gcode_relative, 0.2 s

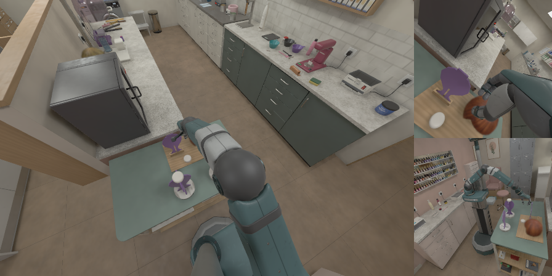R 59 698 305, 0 0 -100, 2 100 0, 28, tips 15 25 125, 21 68 126, 4 68 125. Base. Head 63 57. Camera -28 235 970, 25 48 -84, 89 -46 0

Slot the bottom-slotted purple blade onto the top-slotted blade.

G91 G1 X-18.3 Y35.2 Z-8.0 A-0.4 B1.5 C-0.7 S28.3
